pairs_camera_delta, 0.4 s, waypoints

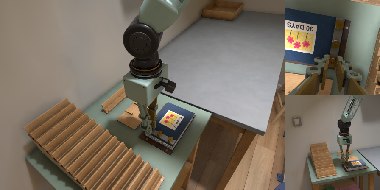R 25 110 647, 6 75 66, -56 58 -60, 17. Base. Camera 574, -7 -75 -66

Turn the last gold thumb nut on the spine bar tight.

position x=+0 y=-1 z=-1 rotation rx=+2.4 ry=+28.9 rz=+24.9 grip=-16 | base forward=+0 left=+0 turn_left=+0.0
